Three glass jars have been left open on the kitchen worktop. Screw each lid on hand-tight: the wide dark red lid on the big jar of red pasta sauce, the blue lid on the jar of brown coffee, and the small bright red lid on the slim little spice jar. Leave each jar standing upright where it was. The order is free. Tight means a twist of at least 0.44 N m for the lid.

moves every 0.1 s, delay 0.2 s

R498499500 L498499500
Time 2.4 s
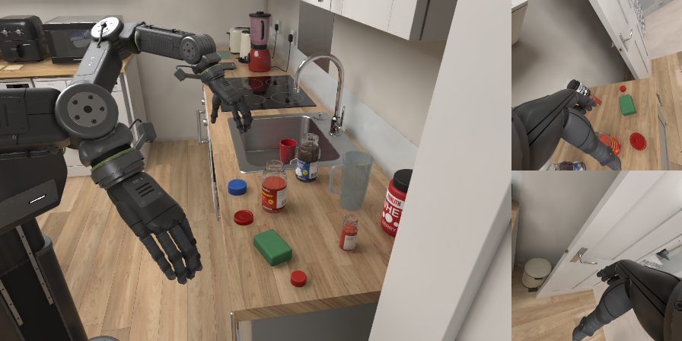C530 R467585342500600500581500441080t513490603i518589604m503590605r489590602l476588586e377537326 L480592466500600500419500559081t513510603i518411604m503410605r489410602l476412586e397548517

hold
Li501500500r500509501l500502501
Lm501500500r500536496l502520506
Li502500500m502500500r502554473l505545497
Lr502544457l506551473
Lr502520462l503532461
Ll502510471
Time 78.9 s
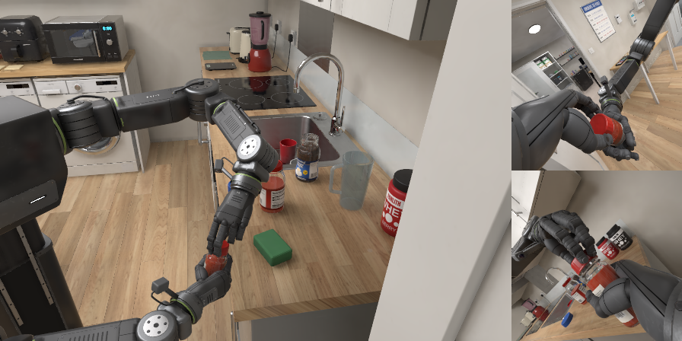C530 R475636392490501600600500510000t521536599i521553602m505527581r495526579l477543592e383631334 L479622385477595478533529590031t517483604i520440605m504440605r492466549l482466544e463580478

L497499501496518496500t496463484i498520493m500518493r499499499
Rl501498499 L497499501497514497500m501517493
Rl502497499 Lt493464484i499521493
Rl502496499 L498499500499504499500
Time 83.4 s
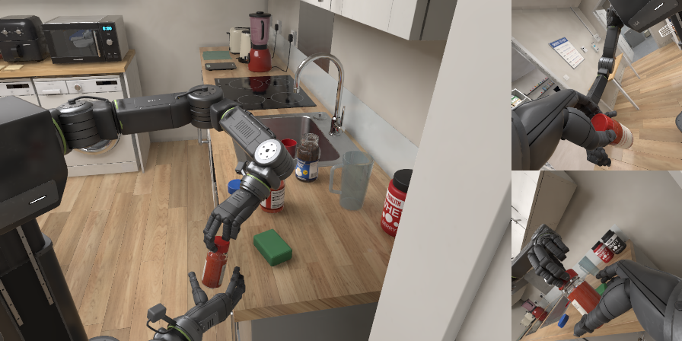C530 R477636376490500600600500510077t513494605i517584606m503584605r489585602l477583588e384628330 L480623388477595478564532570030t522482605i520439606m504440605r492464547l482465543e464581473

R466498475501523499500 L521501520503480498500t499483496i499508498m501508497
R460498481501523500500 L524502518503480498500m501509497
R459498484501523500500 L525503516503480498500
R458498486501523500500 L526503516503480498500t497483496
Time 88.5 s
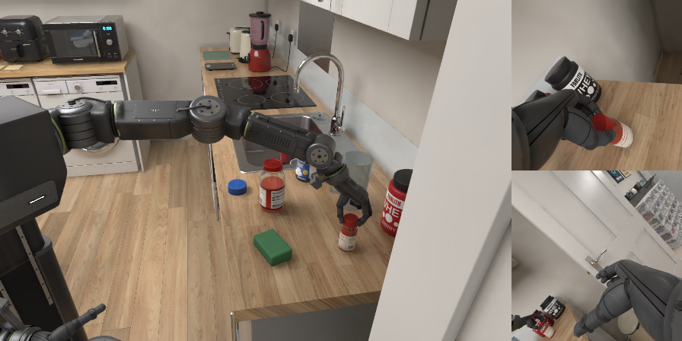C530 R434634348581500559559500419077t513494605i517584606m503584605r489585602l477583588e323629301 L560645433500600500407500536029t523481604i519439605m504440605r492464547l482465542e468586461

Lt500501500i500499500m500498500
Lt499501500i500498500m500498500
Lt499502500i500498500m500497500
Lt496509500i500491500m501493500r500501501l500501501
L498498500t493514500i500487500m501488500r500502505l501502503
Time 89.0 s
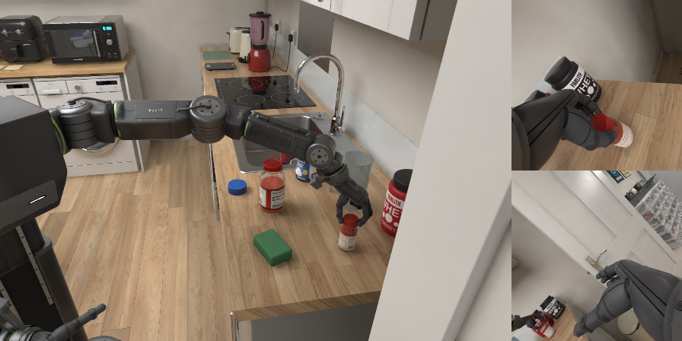C530 R434634348581500559559500419077t513494605i517584606m503584605r489585602l477583588e323629301 L560645433500600500407500536034t524483605i520437605m504437605r492464547l482465542e468586461

Lt492517500i500484500m501484500r500501504l500501503
Lt494517499i500484499m500483499r500502504l501501505
Lt496513499i500488499m500486500r500501505
Lm500492500l500500502
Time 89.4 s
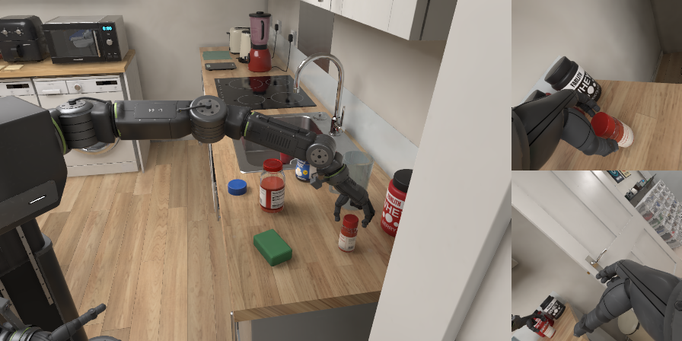C530 R434634348581500559559500419077t513494605i517584606m503584605r489585602l477583588e323629301 L560645433500600500407500536065t516499605i520420605m505422606r492465551l482466545e468586461

Ll500500501
Lt499501500l500500501
hold
hold
hold
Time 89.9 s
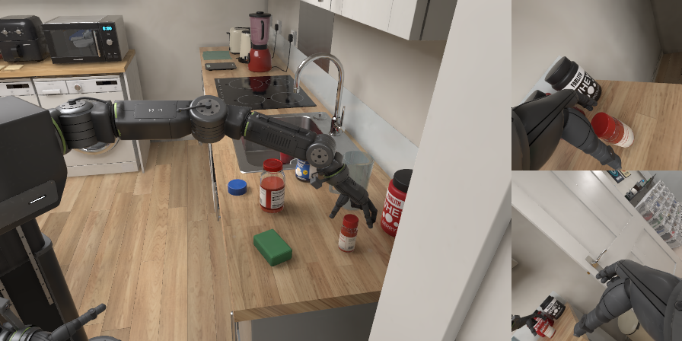C530 R434634348581500559559500419077t513494605i517584606m503584605r489585602l477583588e323629301 L560644433500600500407500536081t513510603i520411604m505412606r492466555l482467549e468586461

Ll500501501
L498498500
L498497500
L497492501
L496482502
L492471509500499500500e496479517
L485463523500498500500
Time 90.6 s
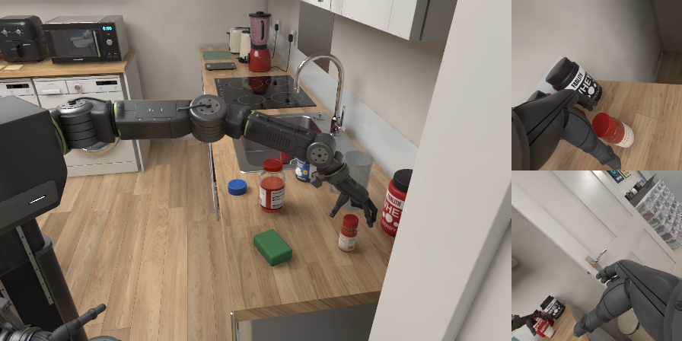C530 R434634348581500559559500419077t513494605i517584606m503584605r489585602l477583588e323629301 L560642433500600500407500536081t513510604i520411604m505412606r492466555l482468550e467585462

L476462538
L469466550500498500500
L465472555500497500500
L464476558500497501500
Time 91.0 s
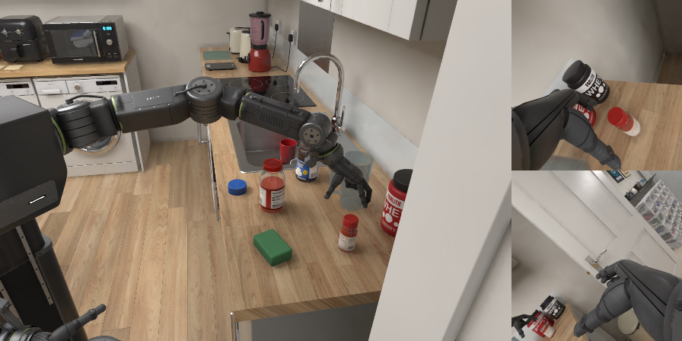C530 R434634347581500559559500419077t513494605i517584606m503584605r489585602l477583588e323629301 L555632441501600500406501535081t513510604i520411604m505412606r492466555l482468550e465577472

L464478558500497501500
L464479558500497501500
L464479559
L464479559500497501500
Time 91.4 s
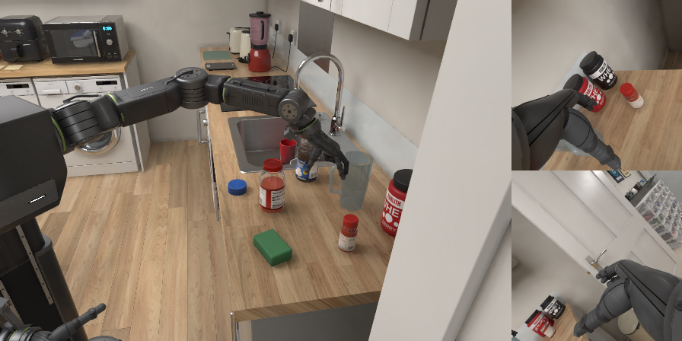C530 R434634348581500559559500419077t513494605i517584606m503584605r489585602l477583588e323629301 L543623464501600500405501531081t513510604i520411604m505412606r492466555l482468550e450578498

L462481559
L459485557500497501500
L454494552500497501500
L448505545500497501500
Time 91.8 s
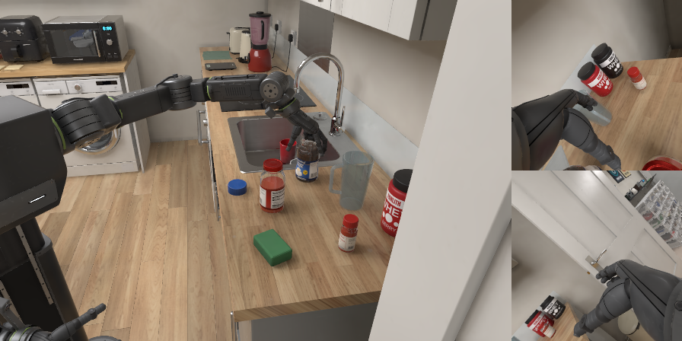C530 R434634348581500559559500419077t513494605i517584606m503584605r489585602l477583588e323628301 L531617483501600500404501528081t513510604i520411604m505412606r492466555l482468550e437587510

L444517536501497501500e448529523
L441528526501497501500e442521522
L441535518e440514519
L441538514500497501500
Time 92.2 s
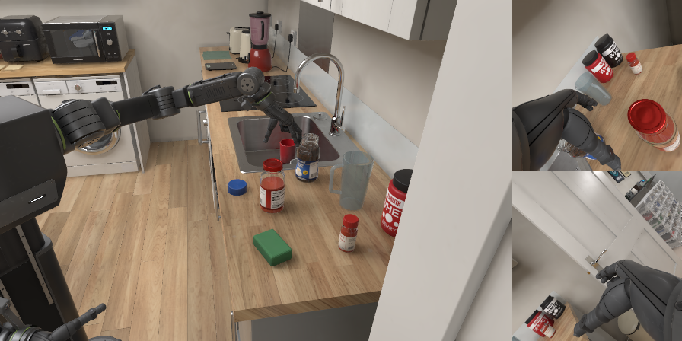C530 R434634348581500559559500419077t513494605i517584606m503584605r489585602l477583588e323629301 L516620496501600500403501525081t513510604i520411604m505412606r492466555l482468550e425596517

L442539511
L445539510500497501500
L452537508e449516500
L462533507500498501500
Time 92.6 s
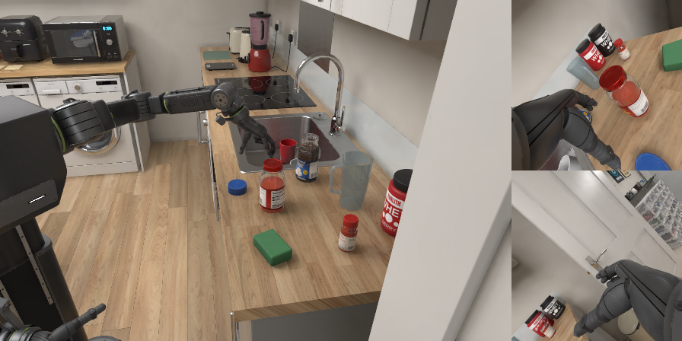C530 R434634348581500559559500419077t513494605i517584606m503584605r489585602l477583588e323629301 L496633500501600500402501522081t513510604i520411604m505412606r492466555l482468550e405601522

L473527505
L483521503
L490517501
L495512500
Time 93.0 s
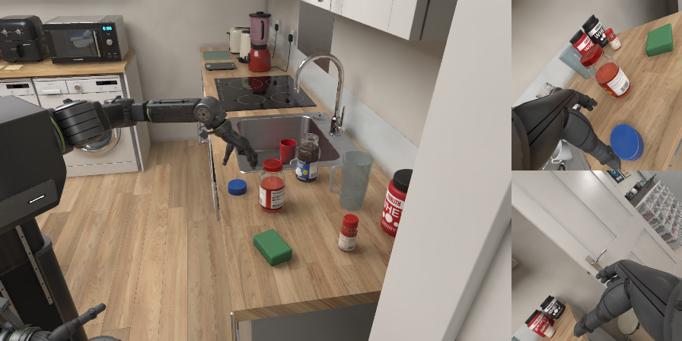C530 R434634348581500559559500419077t513494605i517584606m503584605r489585602l477583588e323629301 L484644503500600501402500520081t513510604i520411604m505412606r492466555l482468550e389606522

L497509500
hold
hold
hold
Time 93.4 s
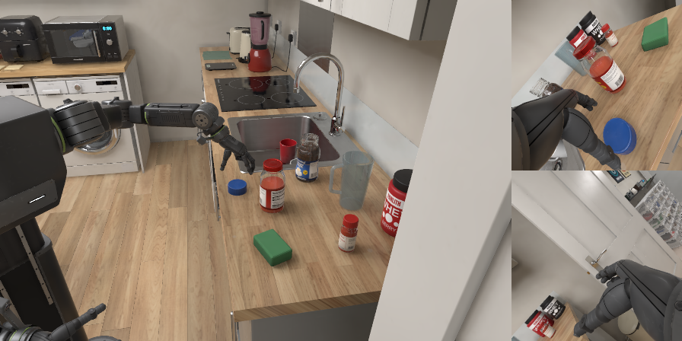C530 R434634348581500559559500419077t513494605i517584606m503584605r489585602l477583588e323629301 L483649503500600501402500520081t513510604i520411604m505412606r492466555l482468550e387607522

hold
L499509500
R499499500 L499519500500499500500
L499527500e501496501
L499529500e502490503
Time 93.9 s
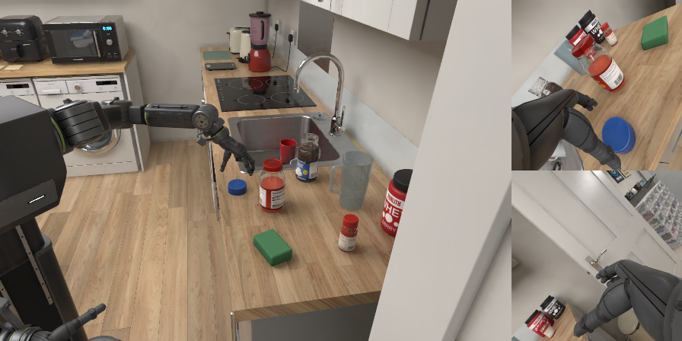C530 R434634348581500559559500419077t513494605i517584606m503584605r489585602l477583588e323629301 L483651503500600500402500520081t513510604i520411604m505412606r492466555l482468550e387607522

L499526500e505487504
L499522500499500499500e504492503
L499518500
L498514500
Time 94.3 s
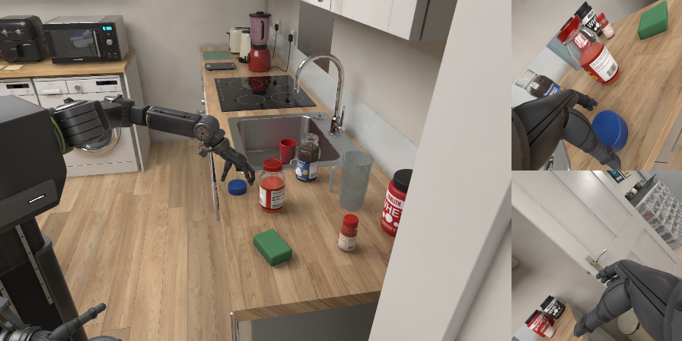C530 R434634348581500559559500419077t513494605i517584606m503584605r489585602l477583588e323629301 L483660503500600500402500519081t513510604i520411604m505412606r492466555l482468550e388605522

L498509500
hold
hold
hold
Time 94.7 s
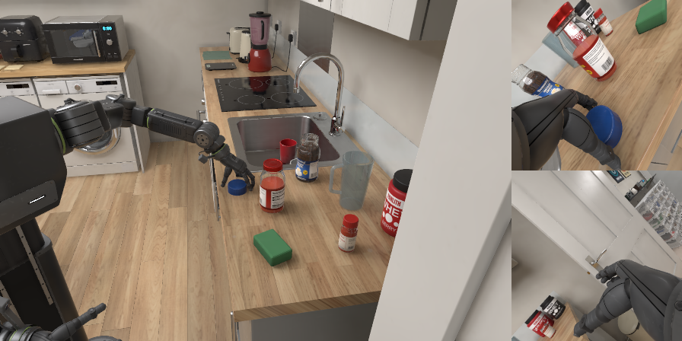C530 R434634348581500559559500419077t513494605i517584606m503584605r489585602l477583588e323629301 L482665504500600500402500519081t513510604i520411604m505412606r492466555l482468550e388605523

hold
hold
L500498499
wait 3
Lt500497501i500502501m500502500
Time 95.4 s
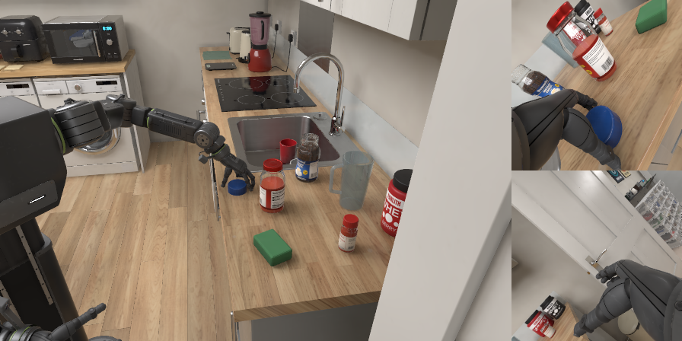C530 R434634348581500559559500419077t513494605i517584606m503584605r489585602l477583588e323629301 L483665503500600500402500519081t513510604i520411604m505412606r492466555l482468550e389605523

Lt500491501i500508501m500508500
Lt500488501i500512501m500511500
Lt500489500i500511500m500511500
Lt500497500i501500500m500501500
Lt500485500i500506500m500507499r500500499l500499498
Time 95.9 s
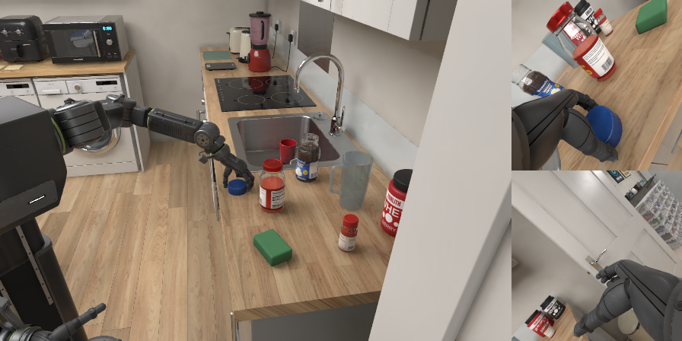C530 R434634348581500559559500419077t513494605i517584606m503584605r489585602l477583588e323629301 L483665503500600500402500519066t513499605i520422606m505421606r492466555l482468550e389605523

Lt501471497i499513500m500513498r500500497l501500498
Lt502463493i499519499m500519497l501500498
L499497500500499500500t503465493l501500498
L501484501500496500500i499519499m500519497r500500498
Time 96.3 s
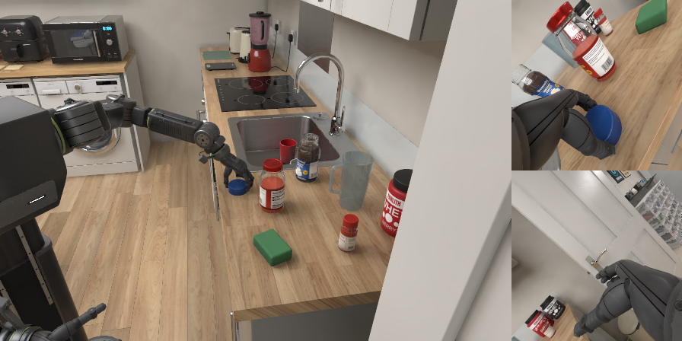C530 R434634348581500559559500419077t513494605i517584606m503584605r489585602l477583588e323629301 L483665503500600500402500519059t512495605i520424606m505423605r492466553l482467548e389605523

L504469502500492500500t503469494i498517499m500517497r500500498l500500498e500495501
L511457506500486500500t502472495i498515499m500516498r500500498l500500498e506495501
L517454509500480500500t502476497i498513500m500513499r500500498e513496501
L525455513500477500500t502480498i499510500m500511499r500500498l500499498
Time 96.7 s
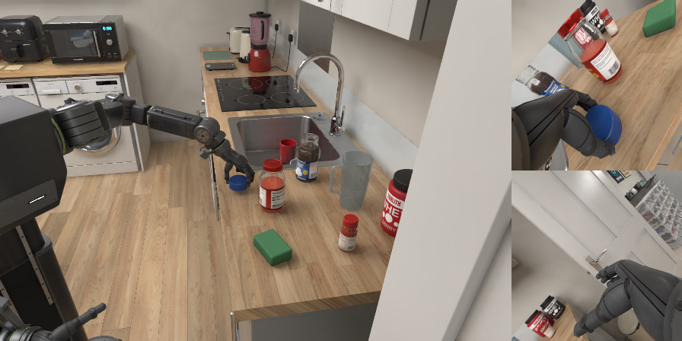C530 R434634348581500559559500419077t513494605i517584606m503584605r489585602l477583588e323629301 L484659504500600500401500513058t513495605i520424606m505424605r492466551l482467546e389604523

L529457516501475500500t501484499i499508500m500508499r500499498
L533459517501475500500t501487499i499507500m500507499
L534461518501475500500t500489500i499506500m500506500l500499499
L535462519500475500500t500489500r499499499
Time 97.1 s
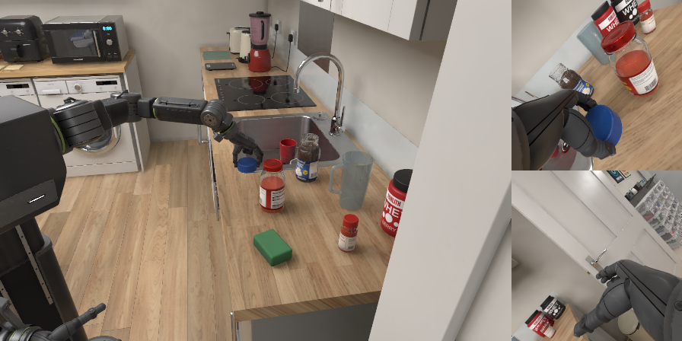C530 R434634348581500559559500419077t513494605i517584606m503584605r489585602l477583588e323629301 L492644508500600499401500487059t513495605i520424605m505424605r492466549l482466544e395602523

L536463519501475499500i500505500e541472497
L537465520501475499500t500484499i500507500m500507499e542465495
L539468520501476499500t500481499i499508500m500509499r500499499e545465491
L541471520501476500500e549472485
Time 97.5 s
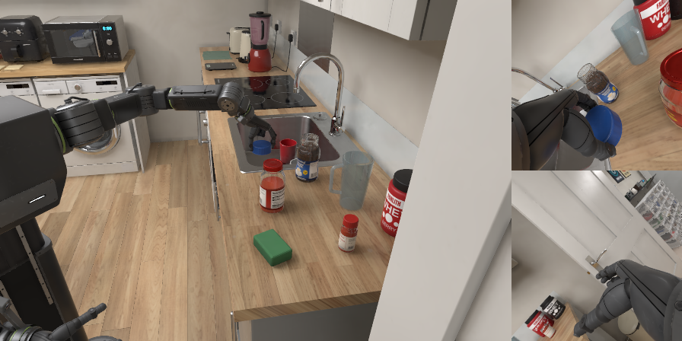C530 R434634348581500559559500419077t513494605i517584606m503584605r489585602l477583588e323629301 L507630516500600500411500455059t513496605i520424605m505424605r491465548l482465543e412592522

L543473521501475500500t501482499e552481480
L543476522501475500500t501483499m501508499
L542479522501476499500
L537483520501479499500t501484499i500507500
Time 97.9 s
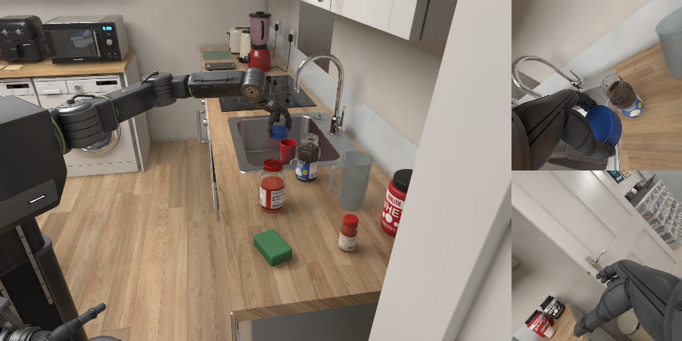C530 R434634348581500559559500419077t513494605i517584606m503584605r489585602l477583588e323629301 L521620523499600499427499431059t512496605i520424605m505424605r492464547l482465543e429584516

L531486517501482499500t501485499m500507499
L523489513502486499500
L517491509502490499500
L511494506t501487500i499506501m500507500
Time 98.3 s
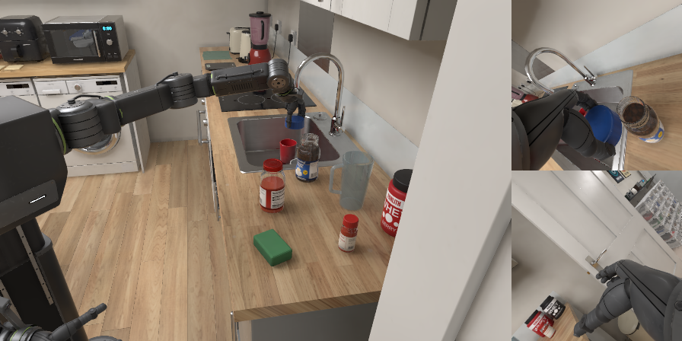C530 R434634348581500559559500419077t513494605i517584606m503584605r489585602l477583588e323629301 L532616529500600499443499418059t513496604i520424605m505424605r492464547l482465543e442583507

L507495505501497500500t501488500m500506500
L504497504t501489500i499505500
L503497502t501486500i499507500m500507500
Lt501482499i499509500m500509499
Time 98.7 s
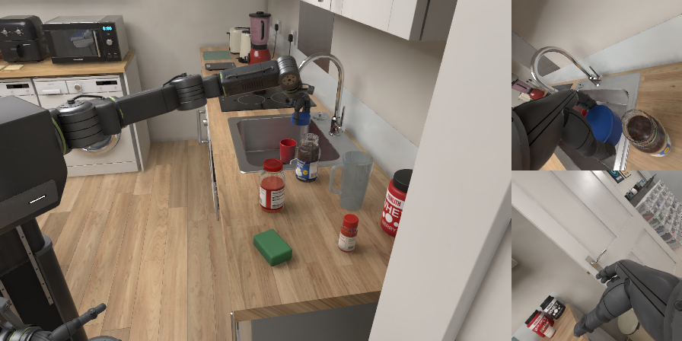C530 R434634348581500559559500419077t513494605i517584606m503584605r489585602l477583588e323629301 L537614531500600499449499414059t513496604i520424606m505424605r492464547l482465543e449581499

L500498500
Li499508500
Lt500483499m500508499
Lt500484499
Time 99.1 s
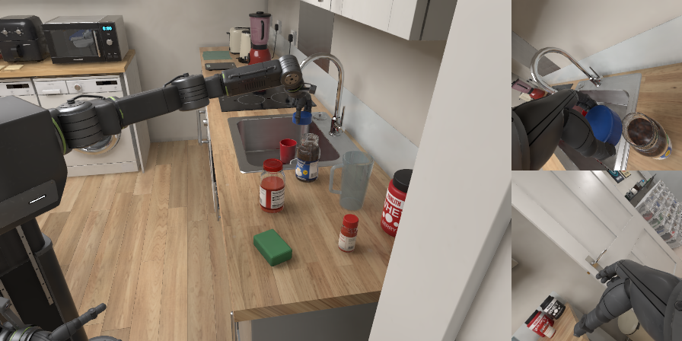C530 R434634348581500559559500419077t513494605i517584606m503584605r489585602l477583588e323629301 L538614531500600500449500414059t513496605i520424605m505424605r492464547l482465543e451581497

Li499507500
Lt500485499m501507499
hold
Lt500486500
Li500506501m500506500
Lt501487500
L498498500t501486500
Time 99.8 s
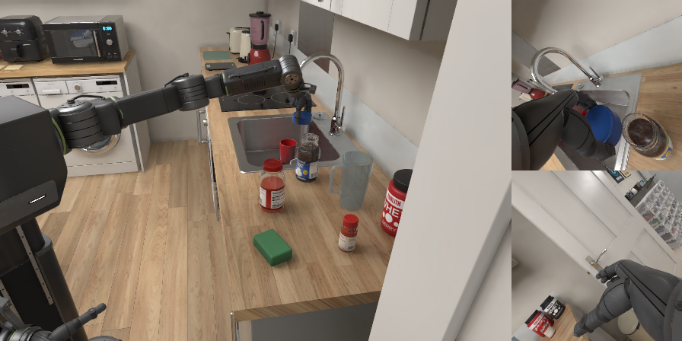C530 R434634348581500559559500419077t513494605i517584606m503584605r489585602l477583588e323629301 L538614531500600500449500414059t512496604i520425605m505424605r492464547l482465543e451581497

Lt501481499i499510500m500510499
Lt502476498i498512500m500512499
Lt502475497i498513499m500513498
hold
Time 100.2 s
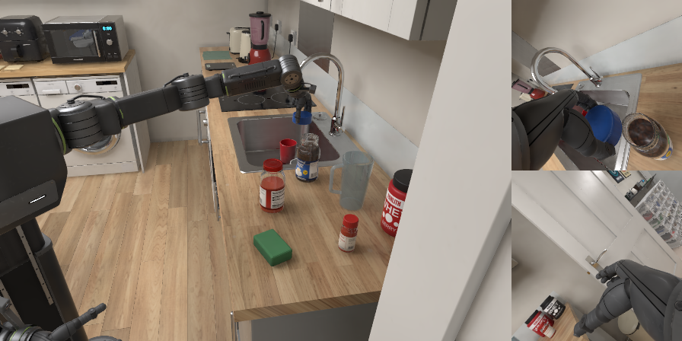C530 R434634348581500559559500419077t513494605i517584606m503584605r489585602l477583588e323629301 L538613531500600500449500414059t512496605i520424606m505424605r492464547l482465543e451581497

Lt501476498i499512500m500512499
L500501495502500499500t501479498i499510500m500510499
L504505488504500497500t501481498i499509500m500509499
L508510481507501495500
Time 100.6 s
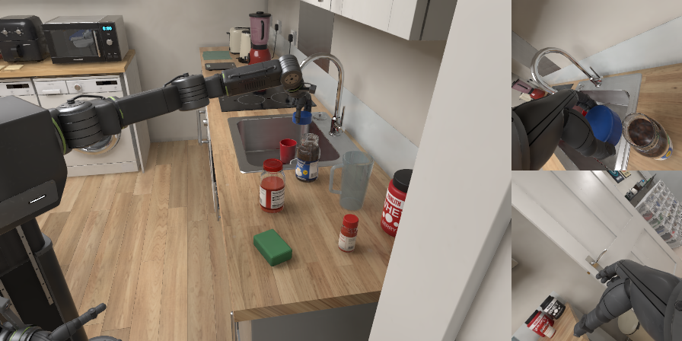C530 R434634348581500559559500419077t513494605i517584606m503584605r489585602l477583588e323629301 L538613531500600500449500414058t513496605i520425605m505424605r492464547l482465543e451581497

L511513476508501495500t501482499
L510514477508501495500t501484499i499508500m501508499
L508513482507500496500t500486499i499507500m501507499
L504512488505500496500t500487500i500506501m501506500
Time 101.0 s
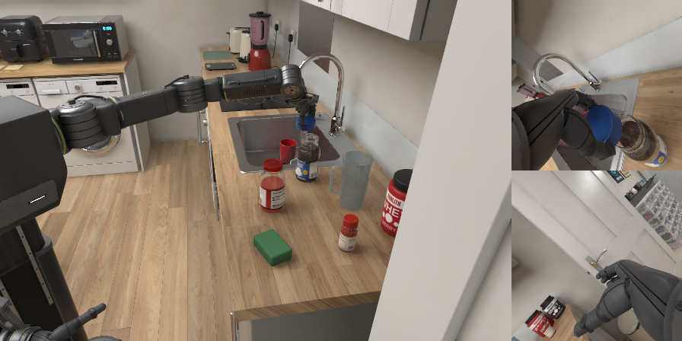C530 R434634348581500559559500419077t513494605i517584606m503584605r489585602l477583588e323629301 L542618525505599509449511415059t513496604i520424605m505424605r492464547l482465543e451583498

L501511494t500488500i500505500
L499509498t500489500m500505500
L498507500t501485499i499507500m500508499
L499505501t501482499i499508500m500509499
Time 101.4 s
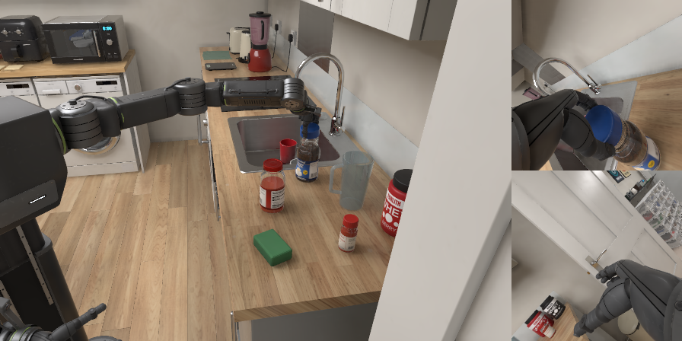C530 R434634348581500559559500419077t513494605i517584606m503584605r489585602l477583588e323629301 L543622522509599514449516415059t512496604i520424605m505424605r492464547l482465543e451584498

L500503502i499509500
L500503504497500502500t501483499
L500503504494500504500t501485499i499508500m500508499
L500504503491500505500i499507500
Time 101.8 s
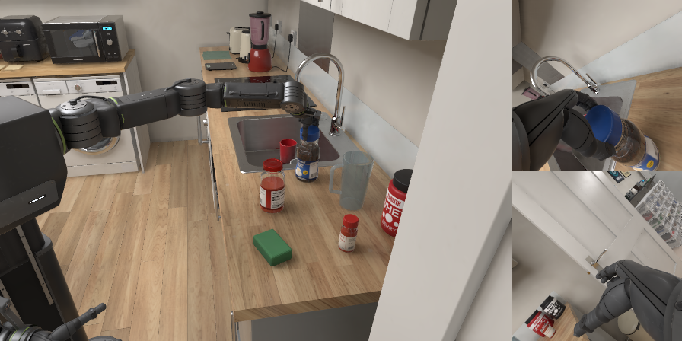C530 R434634348581500559559500419077t513494605i517584606m503584605r489585602l477583588e323629301 L544624522509599514449516415059t513496604i520424605m505424605r492464547l482465543e451585498

L500506502490500506500t501486500
L499508500491500505500t501487500m500506500
L498509499t501488500i499506501
L498510500
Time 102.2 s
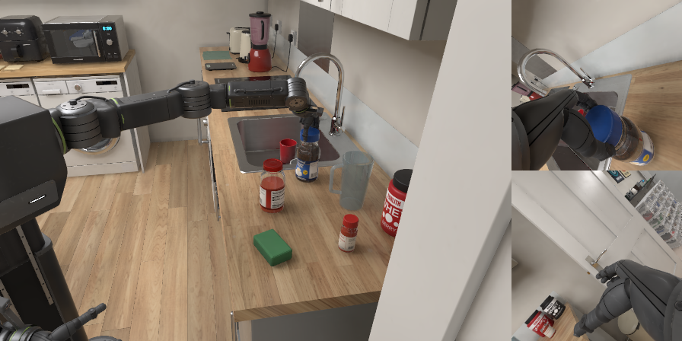C530 R434634348581500559559500419077t513494605i517584606m503584605r489585602l477583588e323629301 L544626523501600502448502414059t513496604i520425605m505424605r492464547l482465543e455585492

L498510500t501486499
L498507500t501482499i499509500m500509499
Lt501479499i499511500m500511499
Lt501480499
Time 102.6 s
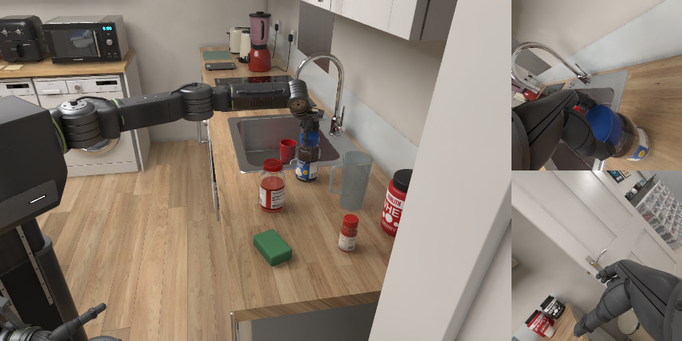C530 R434634348581500559559500419077t513494605i517584606m503584605r489585602l477583588e323629301 L544629523501600500448500414059t513496604i520424606m505424605r492464547l482465543e456585491

Lt500483499
Lt500484499i499511500m501510499
Li499510500
L499503500500501500500t500480498i499512500m500511499
L499503500500508500500t501468494i498518499m500517497
L499503500500516500500t502463492i498520499m500520497
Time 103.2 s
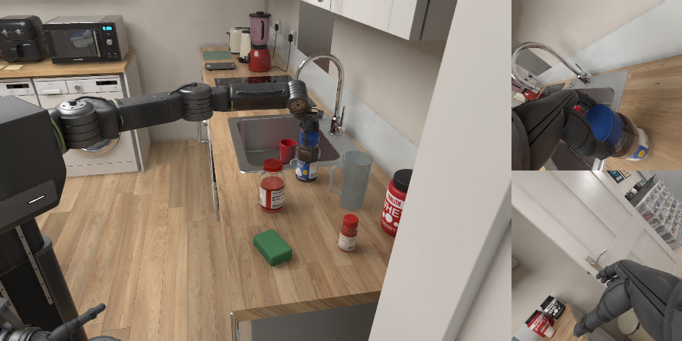C530 R434634348581500559559500419077t513494605i517584606m503584605r489585602l477583588e323629301 L544629523501600500448501414059t513495604i520424605m505424605r492464547l482465543e456586491

L499503500500526501500i498521499
L499503500500533501500
L499503500500537500500
L499503500499539500500
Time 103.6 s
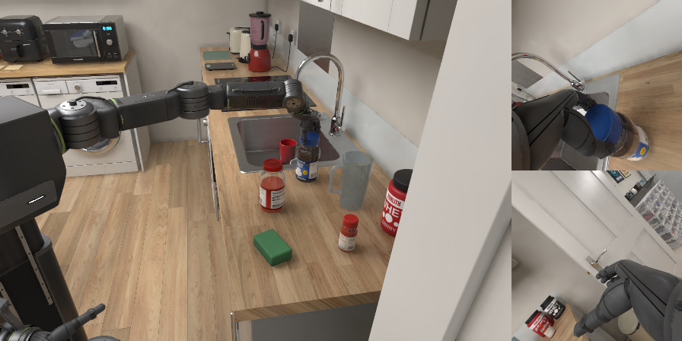C530 R434634348581500559559500419077t513494605i517584606m503584605r489585602l477583588e323629301 L544630523500600500429501430058t513494605i520424605m505424605r492464547l482465543e452586497

L499503500499539500500
L499503500500538500500
L499503500500534500500
L499503500500528500500
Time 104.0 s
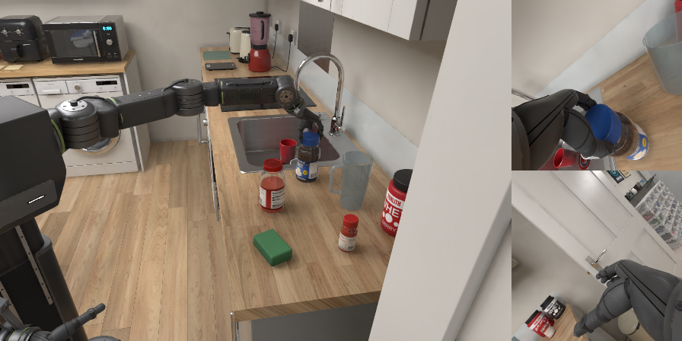C530 R434634348581500559559500419077t513494605i517584606m503584605r489585602l477583588e323629301 L544630523500600500405500468057t513494605i520424605m505424605r492464547l482465543e449586500

L499503500500518500500
hold
hold
hold
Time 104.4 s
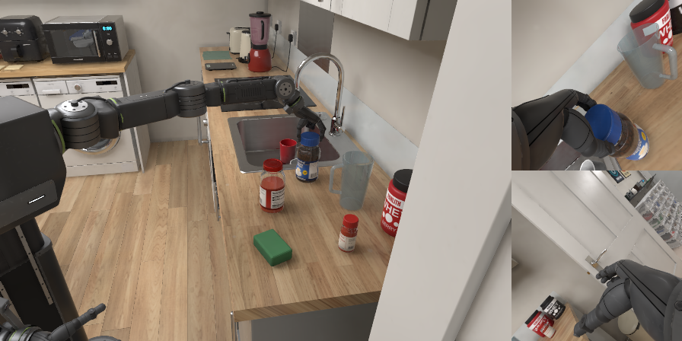C530 R434634348581500559559500419077t513494605i517584606m503584605r489585602l477583588e323629301 L544630523501600500400501492057t513494605i520424605m505424605r492464547l482465543e450586498

hold
Rt500497499i500503499m500503500r500504500l500503498 L497497499
Rt500491496i500508496m500509498r500509498l500505497 L494491497
Rt500491496i500509496m500510498r500510497l499510494 L485486494
R499499501t500493497m500507498 L475483490
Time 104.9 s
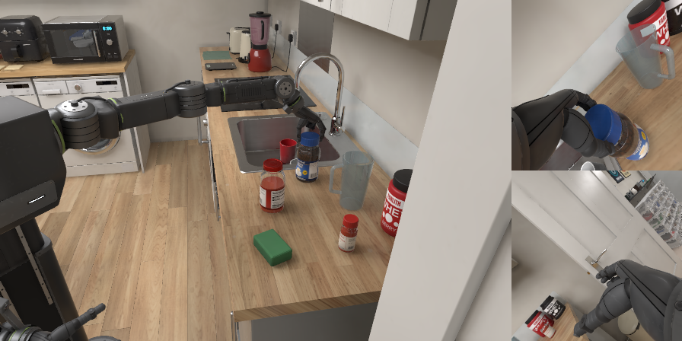C530 R434634348581500559559500419080t513493604i518586605m503586605r489587602l477584588e323629301 L544629523500600500400500493058t513494605i520424605m505424605r492464547l482465543e450586499

R502500509500499500500 L464483485
R509501520500498500500 L458486481
R519503533500497500500 L456489480499500500500
R527504542500496500500 L457492479
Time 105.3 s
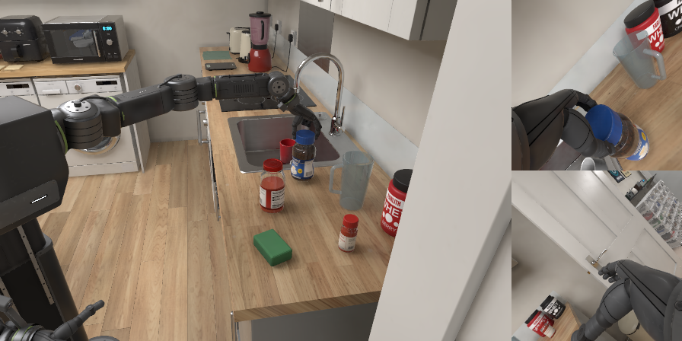C530 R435634350581500559559500419080t513485601i518594602m503595603r489595600l476593582e326630302 L536625520501600501400501493057t513494605i520424606m505424605r492464547l482465543e436582511

R530504548500496500500 L457493480
R530504549500496500500 L457493480499499500500
R529504550500495500500 L456493481
R529504549500495500500 L456493480e465491511
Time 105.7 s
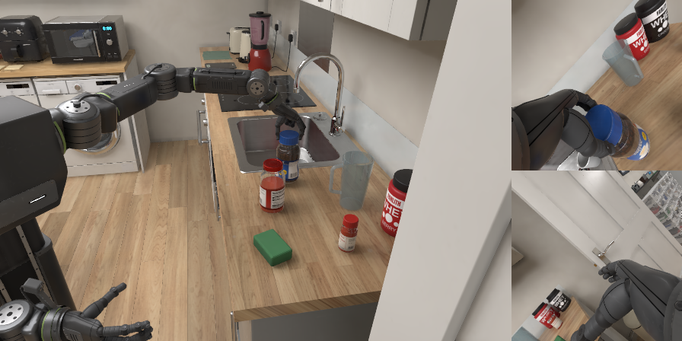C530 R445635364578500562562500422080t513485601i518594601m503595603r489595600l476593582e340637309 L522624513501600501400501492057t513494605i520424606m505424605r492464547l482465543e422577519

R530503549500495500500 L456493480e467494509
R531502548500496500500 L457493479499500501500
R530502541499496501500 L459494477
R525501532 L462493473499499501500
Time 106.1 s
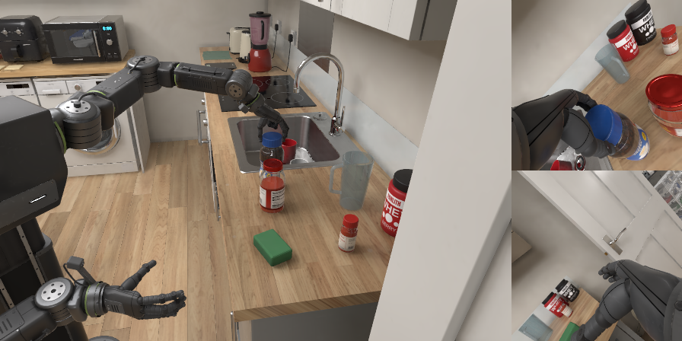C530 R454637379575499566566500425080t513484601i518594601m503595603r489595600l476593582e352641317 L509622508501600501400501491057t513494605i520424606m505424605r492464547l482465543e412574522

R515500519500498501500 L466493469
R506499508500499500500 L469493465
L474493461
L479493459e501501500
